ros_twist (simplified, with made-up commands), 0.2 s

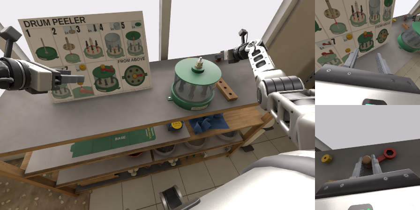R 618 -614 31, 83 -3 -56, -4 -100 0, 22. L 533 83 156, 52 -63 -57, -77 -64 0, 52. Base. Head -23 49. Camera 112 -30 415, 60 -25 -76, -39 -92 0

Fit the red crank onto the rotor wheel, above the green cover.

right_twist: {linear: {x: -0.009, y: 0.027, z: 0.086}, angular: {x: 0.00, y: 0.00, z: 0.05}}
right_gripper: {position: 0.012}
left_twist: {linear: {x: 0.000, y: 0.000, z: 0.000}, angular: {x: 0.00, y: 0.00, z: 0.00}}
left_gripper: {position: 0.052}
cmd_vel: {linear: {x: 0.000, y: 0.000}, angular: {z: 0.00}}
head: {pan: 0.00, tilt: 0.00}
